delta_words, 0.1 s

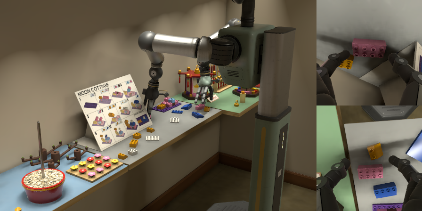R 298 756 2361, 13 99 -11, -57 -1 -82, 69, tips 0 -44 145, 23 103 129, 0 43 147, -23 103 129. L -52 781 2202, -17 98 -1, 6 0 -100, 69, tips 0 44 145, 23 -102 129, 0 -42 147, -23 -96 135. Base. Camera 1603, 0 32 95, 100 0 0

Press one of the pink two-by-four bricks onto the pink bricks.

R right 0 open 1i500500500m500500500r500500500 L left 1 down 13 tipaway 0 open 1t500500500i500500500m500500500r500495496 B500500500
